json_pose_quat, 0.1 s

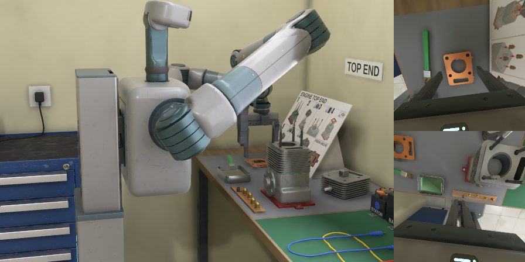R 364 185 1039, 0 1 -100, -2 -100 -1, 9. L 541 481 907, 0 0 -100, 100 3 0, 108. Base. Camera -190 -1444 1428, 23 95 -21, 97 -24 0
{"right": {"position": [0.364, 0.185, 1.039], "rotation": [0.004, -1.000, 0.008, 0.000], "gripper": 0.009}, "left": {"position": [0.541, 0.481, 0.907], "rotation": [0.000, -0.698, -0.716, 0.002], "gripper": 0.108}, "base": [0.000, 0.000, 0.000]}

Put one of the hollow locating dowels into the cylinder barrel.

{"right": {"position": [0.384, 0.169, 1.117], "rotation": [0.002, -1.000, 0.008, 0.000], "gripper": 0.000}, "left": {"rotation": [0.000, -0.698, -0.716, 0.001]}}
